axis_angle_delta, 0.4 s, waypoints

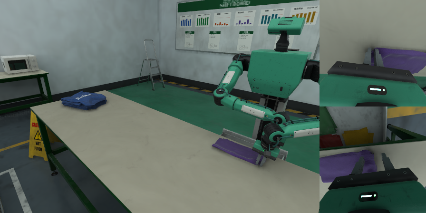R 501 145 830, 9 -6 -99, -4 100 -6, 54. L 616 136 815, -9 -13 -99, 5 -99 13, 10. Base. Camera 1565 293 1459, -68 -64 -37, -69 73 0

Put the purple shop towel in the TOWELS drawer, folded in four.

right position: 0.2 -0.2 -0.9; rotation: 0.22 0.97 0.01 1.7; gripper: 4.1
left position: 0.0 -0.1 -0.1; rotation: -0.97 0.14 -0.18 0.2; gripper: 0.1
base: 0.0 0.0 0.0
